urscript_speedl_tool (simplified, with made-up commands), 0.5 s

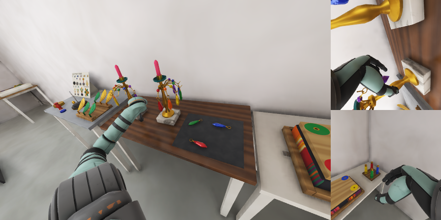R 473 32 -224, 13 82 55, 98 0 -22, 36, tips 12 15 105, 18 63 106, 4 64 106. L -253 365 609, -71 48 52, -62 -5 -79, 32, tips 13 -8 105, 13 -70 106, 5 -36 62. Base. Head 52 27. Camera 512, -12 58 81, 98 20 0

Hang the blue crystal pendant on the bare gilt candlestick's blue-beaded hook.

right: speedl(in_tool([0.000, 0.000, 0.000, 0.00, 0.00, 0.00]), a=5)
right: rq_move(140)
right: set_thumb([0.000, 0.000, 0.000])
right: set_index([0.000, 0.000, 0.000])
right: set_middle([0.000, 0.000, 0.000])
left: speedl(in_tool([0.207, 0.051, -0.086, -0.33, 0.06, 0.07]), a=5)
left: rq_move(151)
left: set_thumb([0.000, 0.000, 0.000])
left: set_index([0.000, 0.000, 0.000])
left: set_middle([0.000, 0.000, 0.000])
set_base([0.000, 0.000, 0.000])
set_head([0.00, 0.00])
